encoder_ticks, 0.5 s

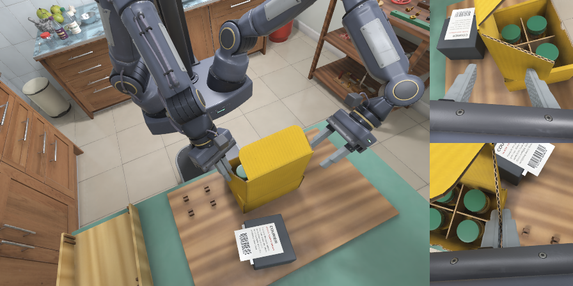R joints -59 39 -48 113 36 17 145, 498 -49 198, 47 18 -87, 36 -93 0, 2. L joints 20 44 7 75 25 72 46, 551 194 201, 0 -77 -64, -94 22 -26, 64. Torso joints 581. Base. Camera 743 -127 719, -56 14 -82, 39 91 -12
1380,2494,1503,3330,2458,2247,3702,2,2277,2546,2131,2898,2337,2862,2567,64,581,0,0,2048

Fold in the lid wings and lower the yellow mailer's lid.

1129,2733,1289,3337,2658,2280,3954,0,2269,2506,2173,2992,2332,2793,2448,65,581,0,0,2048
